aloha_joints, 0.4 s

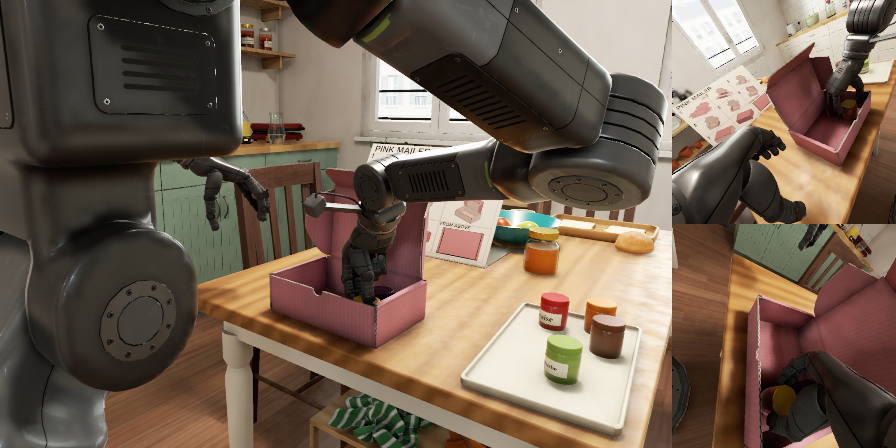R joints 59 31 -90 100 45 -53 24, 406 -33 52, -4 -15 -99, 59 79 -14, 39, tips 16 16 124, 24 69 125, 7 73 125, -10 43 56, -22 42 51. L joints 23 73 -44 118 73 -34 7, 390 243 153, 0 -25 -97, -84 52 -14, 76, tips 15 -1 124, 21 -92 125, 4 -92 125, -13 -93 122, -28 -94 107. Torso joints 352. Base. Camera -218 -454 353, 78 59 -22, 61 -79 1
[0.406, 1.266, -0.776, 2.051, 1.272, -0.597, 0.122, 0.79, 0.015, -0.001, 0.124, 0.021, -0.092, 0.125, 0.004, -0.092, 0.125, -0.013, -0.093, 0.122, -0.028, -0.094, 0.107, 1.021, 0.538, -1.578, 1.751, 0.788, -0.927, 0.422, 0.41, 0.016, 0.016, 0.124, 0.024, 0.069, 0.125, 0.007, 0.073, 0.125, -0.010, 0.043, 0.056, -0.022, 0.042, 0.051, 0.352, 0.000, 0.000, 0.000]

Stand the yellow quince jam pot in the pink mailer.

[0.406, 1.266, -0.776, 2.051, 1.272, -0.597, 0.122, 0.79, 0.016, -0.001, 0.124, 0.021, -0.092, 0.125, 0.004, -0.092, 0.125, -0.013, -0.093, 0.122, -0.028, -0.095, 0.107, 1.021, 0.538, -1.578, 1.750, 0.790, -0.928, 0.421, 0.58, 0.015, 0.011, 0.124, 0.024, 0.081, 0.126, 0.007, 0.082, 0.126, -0.010, 0.040, 0.060, -0.022, 0.041, 0.054, 0.352, 0.000, 0.000, 0.000]
